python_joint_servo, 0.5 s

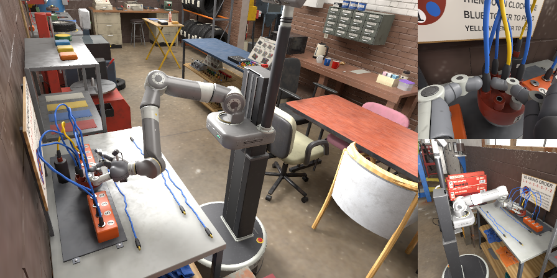R joints 18 73 49 106 57 -111 81, 779 93 132, 93 -35 -14, -35 -94 -1, 13, tips 0 -21 157, 30 124 157, 0 16 160, -30 126 155. Torso joints 845. Base. Camera 765 1181 904, -39 -77 -50, -91 41 7
arm.servo_j([0.308, 1.276, 0.847, 1.856, 0.991, -1.944, 1.414])
arm.gripper.move(0.013)
arm.move_thumb(0.000, -0.021, 0.157)
arm.move_index(0.030, 0.124, 0.157)
arm.move_middle(0.000, 0.016, 0.160)
arm.move_ring(-0.030, 0.126, 0.155)
torso.move(0.845)
base.move(0.000, 0.000, 0.000)

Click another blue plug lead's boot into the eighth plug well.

arm.servo_j([0.434, 1.048, 0.812, 2.174, 0.837, -1.665, 1.193])
arm.gripper.move(0.022)
arm.move_thumb(0.000, -0.024, 0.157)
arm.move_index(0.030, 0.126, 0.156)
arm.move_middle(0.000, 0.022, 0.160)
arm.move_ring(-0.030, 0.125, 0.156)
